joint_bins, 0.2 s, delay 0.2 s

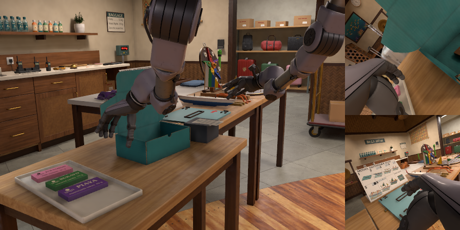R joints 15 -10 43 -77 25 112, 582 1 184, 27 77 -57, 96 -18 20, 96, tips 15 -12 123, 26 105 124, 5 106 125, -16 106 122, -40 102 103. L joints -39 19 94 -43 -42 81, 204 471 114, -4 24 -97, -76 -64 -13, 82, tips 15 2 125, 25 -95 126, 5 -95 126, -15 -95 122, -37 -91 108. Torso joints 702. Base. Camera -782 428 406, 97 -13 -22, -14 -99 -2

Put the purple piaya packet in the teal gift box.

128 128 128 128 128 128 255 128 128 128 128 128 128 128 128 128 128 128 128 128 128 128 114 146 110 122 147 159 218 128 128 128 128 128 128 128 128 128 128 128 128 128 128 128 128 128 128 128
